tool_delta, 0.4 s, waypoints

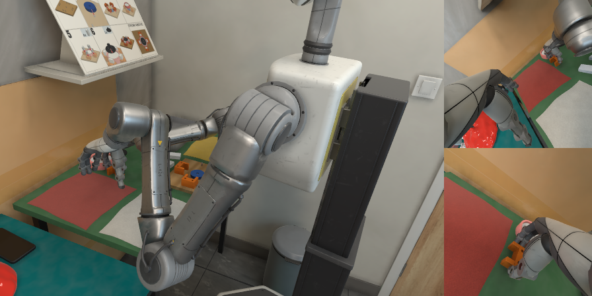R -352 666 1040, 0 100 0, -88 -1 47, 50, tips 13 15 134, 26 81 136, 7 81 136, -11 43 71. L -273 500 741, 0 100 0, 87 0 -50, 104, tips 9 10 133, 25 -112 135, 6 -113 135, -11 -113 131. Base. Camera 696, 5 46 89, 100 -10 0

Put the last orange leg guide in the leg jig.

R500500500500500500482t502522496i499492498m499491497r500500497 L500500500500500500500 B500500500
